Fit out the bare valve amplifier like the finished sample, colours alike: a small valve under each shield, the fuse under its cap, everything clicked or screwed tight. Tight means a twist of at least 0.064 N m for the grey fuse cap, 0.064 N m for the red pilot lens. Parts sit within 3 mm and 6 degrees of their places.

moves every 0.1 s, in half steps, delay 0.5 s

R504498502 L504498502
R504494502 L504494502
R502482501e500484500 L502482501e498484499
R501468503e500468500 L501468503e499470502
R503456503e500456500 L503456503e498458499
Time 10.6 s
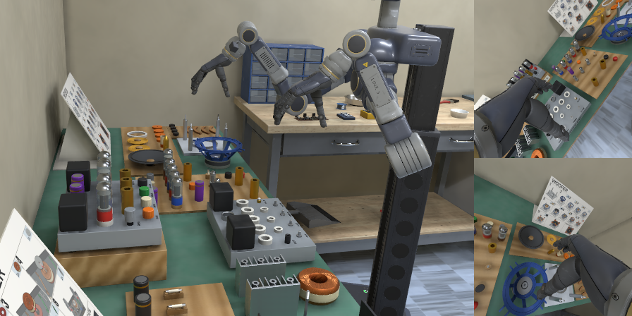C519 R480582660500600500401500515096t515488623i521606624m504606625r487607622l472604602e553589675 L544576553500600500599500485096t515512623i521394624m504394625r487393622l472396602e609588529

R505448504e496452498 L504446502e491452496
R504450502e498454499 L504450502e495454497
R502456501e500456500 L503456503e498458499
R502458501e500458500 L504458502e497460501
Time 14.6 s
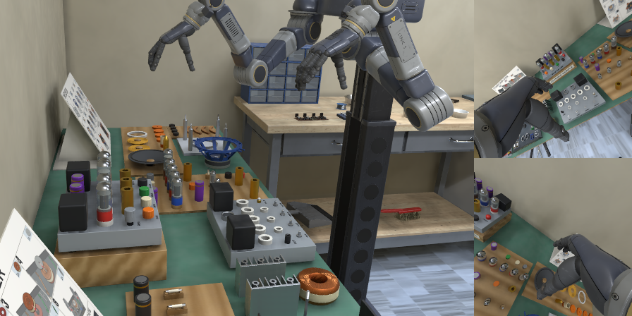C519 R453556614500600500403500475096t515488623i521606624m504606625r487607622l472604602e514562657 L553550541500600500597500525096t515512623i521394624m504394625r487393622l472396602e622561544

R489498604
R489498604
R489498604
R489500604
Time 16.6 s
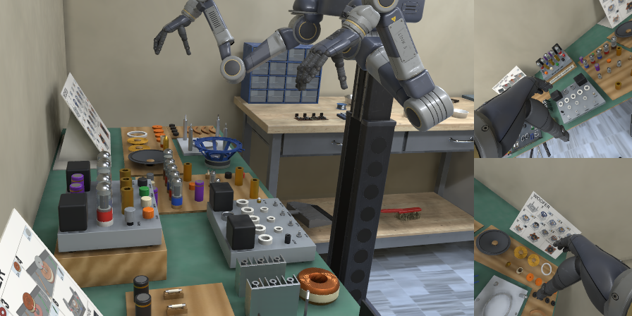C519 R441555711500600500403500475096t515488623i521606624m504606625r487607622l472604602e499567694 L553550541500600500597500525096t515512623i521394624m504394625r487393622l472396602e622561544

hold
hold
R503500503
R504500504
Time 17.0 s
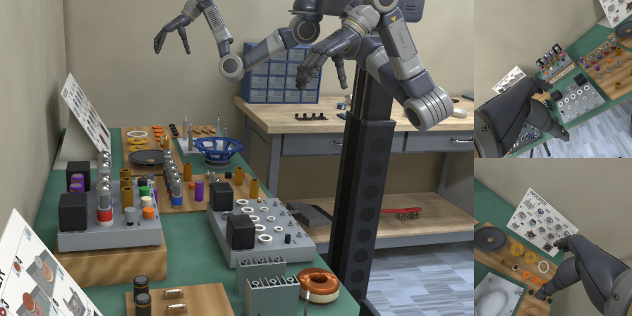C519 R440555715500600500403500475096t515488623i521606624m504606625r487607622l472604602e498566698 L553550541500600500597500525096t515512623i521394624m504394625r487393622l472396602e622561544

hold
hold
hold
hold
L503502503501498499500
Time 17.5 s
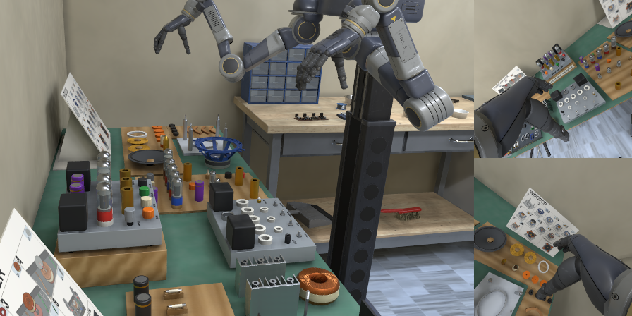C519 R440555715500600500403500475096t515488623i521606624m504606625r487607622l472604602e498566698 L553550541500600500597500525096t515512623i521394624m504394625r487393622l472396602e622561544

L503510503504496499500
R503498500 L504518504509492498500
L507524505512490495500
L508532506516488494500e511510515
L507538507517484492500e513514518
L508544512520480492500e512518522
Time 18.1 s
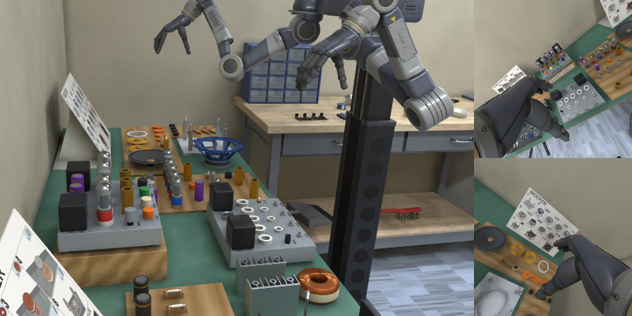C519 R440555715500600500403500475096t515488623i521606624m504606625r487607622l472604602e498566698 L553550541501600501597499526096t515512623i521394624m504394625r487393622l472396602e622561544

L509550516523478490500e512522525
L509554519525476488500e511524527
L509558524527476489500e513526532
L507564531529474487500e513528535
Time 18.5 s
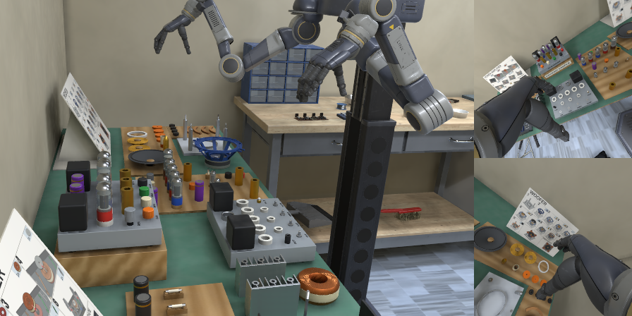C519 R440555715500600500403500475096t515488623i521606624m504606625r487607622l472604602e498566698 L554557543504599512594492534096t515512623i521394624m504394625r487393622l472396602e624564547

L507566537530470486500e512528537
L505566544532470485500e509530540
L503564551535470485500e505532544
L501564558533470483500e503532545
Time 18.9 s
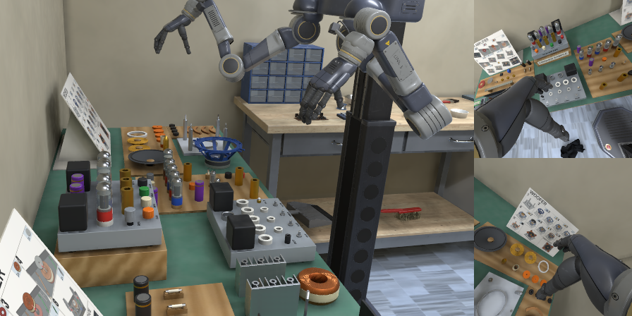C519 R440555715500600500403500475096t515488623i521606624m504606625r487607622l472604602e498566698 L556568547508595531586477546096t515512623i521394624m504394625r487393622l472396602e626569553

L497562565533470483500e501532548
L491556570533470483500e496532549
L486550577533472483500e491532549
L482544581532474482500e485532549
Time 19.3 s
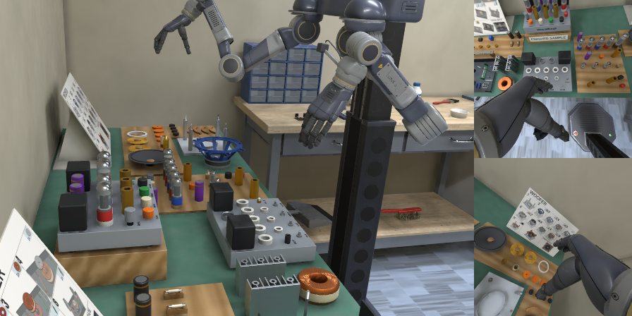C519 R440555715500600500403500475096t515488623i521606624m504606625r487607622l472604602e498566698 L557583556509583555570456555096t515512623i521394624m504394625r487393622l472396602e629576561

L476536584531474483500e482530549
L470528586529476484500e478530547
L466520588528478486500e472530547
L463512587525482486500e465530545
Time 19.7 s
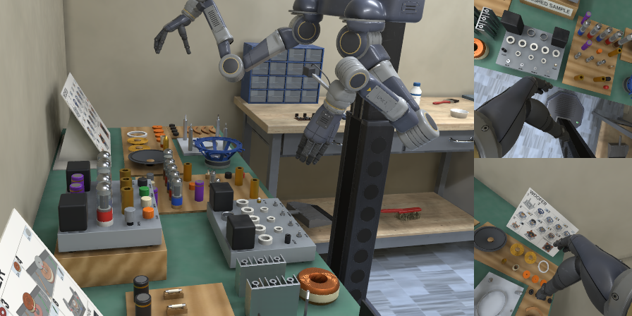C519 R440555715500600500403500475096t515488623i521606624m504606625r487607622l472604602e498566698 L555596572503564577550433554096t515512623i521394624m504394625r487393622l472396602e629583573

L458508584520486490500e460528542
L454506577514494495500e454528539
L451506571508502500500e446526536
L447508564501510504500e440524533
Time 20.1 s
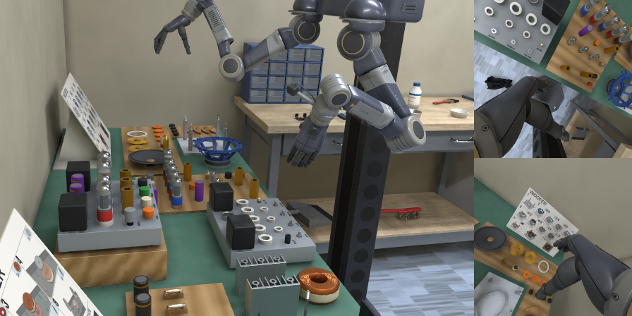C519 R440555715500600500403500475096t515488623i521606624m504606625r487607622l472604602e498566698 L548603592493544590531416544096t515512623i521394624m504394625r487393622l472396602e626590584

L445510558492518512500e436520528
L444510554484526518500e435518524
L443512547476532522500e431516519
L441510540472536526500e431512517
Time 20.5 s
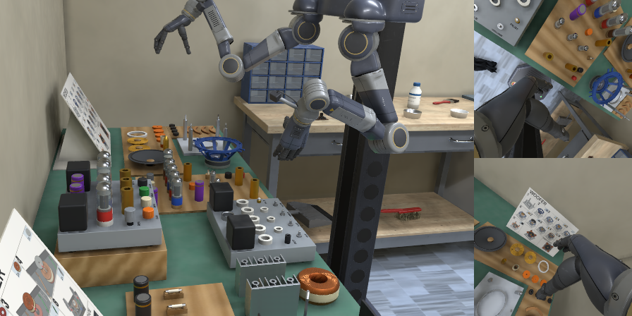C519 R440555715500600500403500475096t515488623i521606624m504606625r487607622l472604602e498566698 L538604610489532594522408533096t515512623i521394624m504394625r487393622l472396602e618596594

L442508534468536527500
R503498500 L441502530465536527500
L442498526463536528500e435500505
L444492516462534526500e438498500
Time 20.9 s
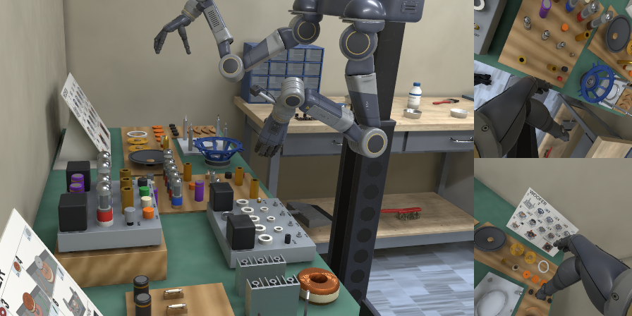C519 R440555715500600500403500475096t515488623i521606624m504606625r487607622l472604602e498566698 L525607622500538592536414536096t515512623i521394624m504394625r487393622l472396602e604601600

L444488507461532525500e439496499
L449484506461530525500e443494497
L450482502461526525500e448492496
L453478496461524522500e452490495
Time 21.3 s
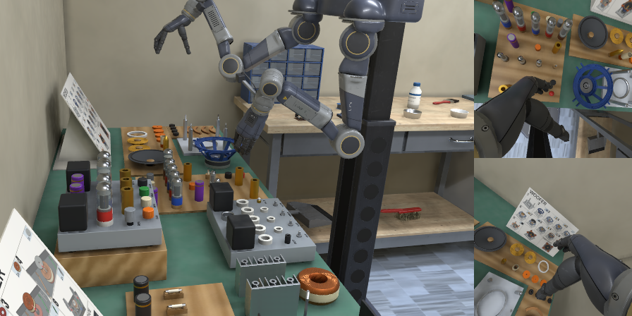C519 R440555715500600500403500475096t515488623i521606624m504606625r487607622l472604602e498566698 L512609629515562577563434541096t515512623i521394624m504394625r487393622l472396602e589603603

L456476494464522519500e455488495
L461476492465520518500e459488494
L466476493469516517500e465490494
L471476492472514514500e469490493
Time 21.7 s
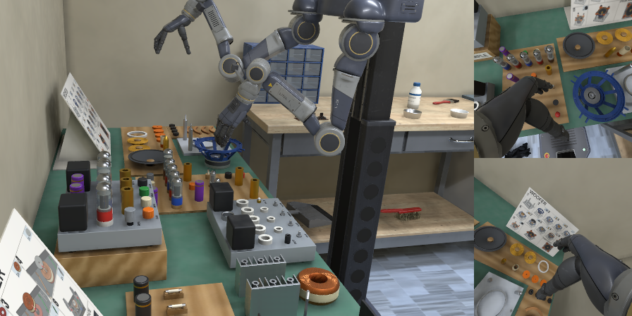C519 R440556716500600500403500475096t515488623i521606624m504606625r487607622l472604602e498566698 L499607630517585550583460539096t515512623i521394624m504394625r487393622l472396602e576602603

L476478492475512512500e473490494
L480480493480508510500e479490495
L486484494484506509500
L492488494488504505500
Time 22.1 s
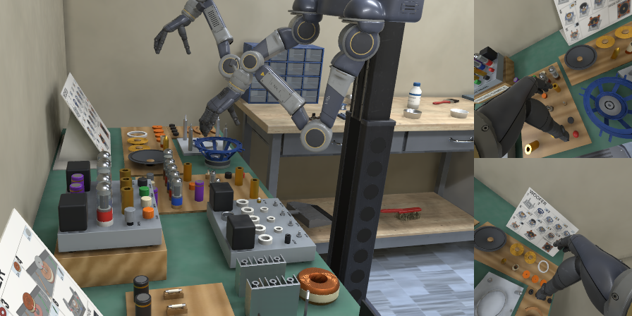C519 R440556716500600500403500475096t515488623i521606624m504606625r487607622l472604602e498566698 L489603628509597522593484532096t515512623i521394624m504394625r487393622l472396602e566599602

L496492496494502503500
hold
hold
L503500500
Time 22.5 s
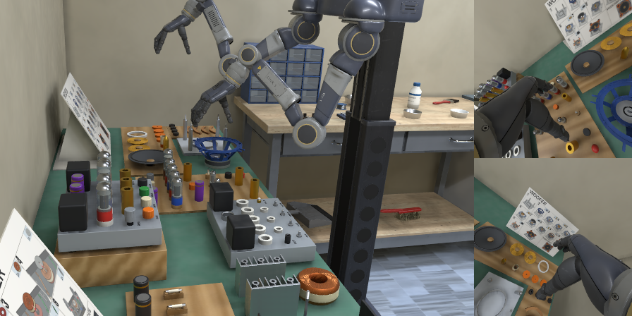C519 R440555716500600500403500475096t515488623i521606624m504606625r487607622l472604602e498566698 L483598625502600504596497526096t515512623i521394624m504394625r487393622l472396602e560597601

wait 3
L504498499
L506498497
hold
hold
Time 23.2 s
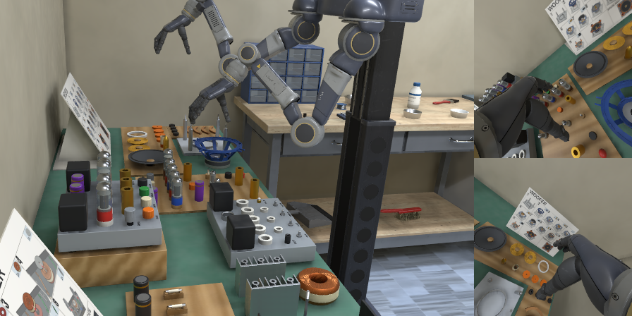C519 R440556716500600500403500475096t515488623i521606624m504606625r487607622l472604602e498566698 L482597625500600500597500525096t515512623i521394624m504394625r487393622l472396602e558597600

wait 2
Li498500500m500512501r500507501l500501501
Li496500500m500543488r500533498l502518507
Li495500500m501558464r502561474l505549500
Lm502544455r502555453l507562474
Li498500500m502520466r504530452l505543454
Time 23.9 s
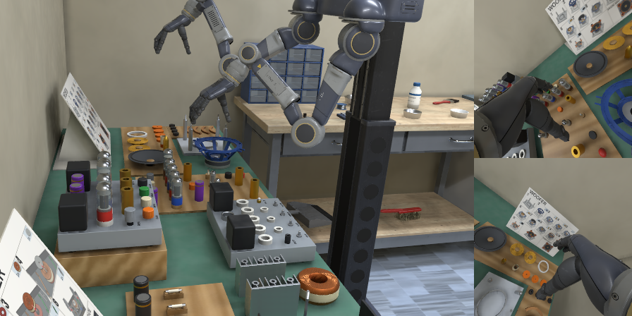C519 R440555716500600500403500475096t515488623i521606624m504606625r487607622l472604602e498566698 L482597625500600500597500525096t515512623i521394624m504394625r487393622l472396602e559597600

Lm501505485r502507473
Lm501502493l501500480
Lm500500495r500500495
L503506500t500493501i500507501r500499496l501500496
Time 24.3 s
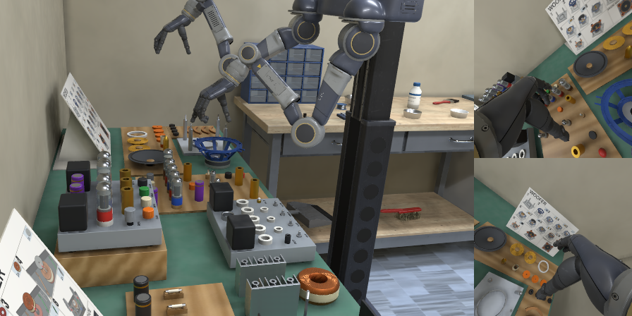C519 R440555716500600500403500475096t515488623i521606624m504606625r487607622l472604602e498566698 L482597625500600500597500525076t515512623i517395624m505447602r486445608l474432608e559597600

L503524500t500488501i500511501l500500498
L501542499t500487501i500512501
L503554497t500487500i500514500
L503554497t500487500i500514500
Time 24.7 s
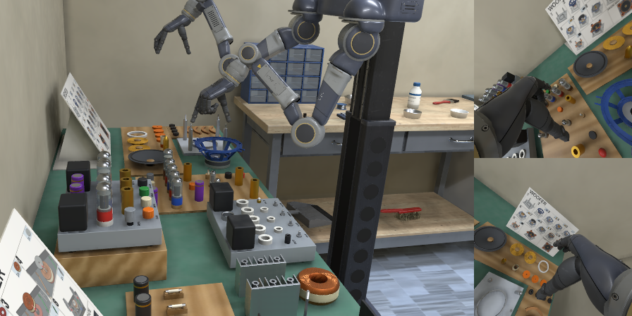C519 R440556716500600500403500475096t515488623i521606624m504606625r487607622l472604602e498566698 L482597625500600500597500525072t515512623i515395624m506457577r491461570l479461562e559597600

L504542499t500487500i500513500
L503526500t500487500i500513500
Lt500489500i500512500
Lt500491500i500512500
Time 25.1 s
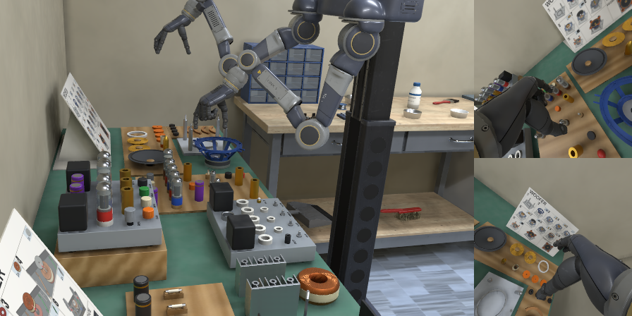C519 R440556716500600500403500475096t515488623i521606624m504606625r487607622l472604602e498566698 L482604625500600500597500525053t515500624i516407625m506456574r490460567l479461559e562598600

Lt500492500i500510500
Lt500491500i500504500
Lt500501500
Lt501484495i502518494m500500499r500500498l500500499
